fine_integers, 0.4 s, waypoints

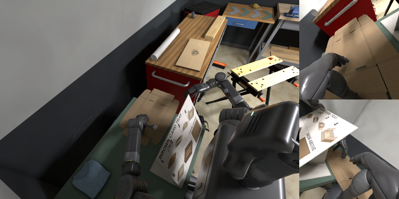R 208 -514 929, 32 41 -86, 63 59 51, 96, tips 15 -12 123, 21 106 124, 4 106 125, -13 107 122, -28 104 102. L 439 -234 824, 0 -1 -100, -24 97 -1, 96, tips 15 12 123, 21 -104 125, 4 -106 125, -12 -106 122, -28 -104 103. Base. Camera 167 184 1689, 31 -57 -76, -89 -46 -2
20803,-51362,92947,11256,26739,7742,9600,1495,-1209,12305,2111,10568,12423,395,10635,12531,-1254,10672,12162,-2815,10437,10222,43928,-23384,82427,3786,-31181,200,9600,1470,1176,12306,2114,-10424,12473,377,-10608,12533,-1247,-10650,12183,-2795,-10384,10253,0,0,0

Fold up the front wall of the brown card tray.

22091,-49820,90070,8829,25061,8215,9600,1492,-1200,12307,2112,10562,12425,393,10631,12533,-1256,10666,12164,-2816,10434,10224,43922,-23386,82421,3778,-31183,197,9600,1473,1200,12347,2114,-10630,12454,386,-10578,12526,-1237,-10629,12180,-2776,-10500,10166,-1,-3,1
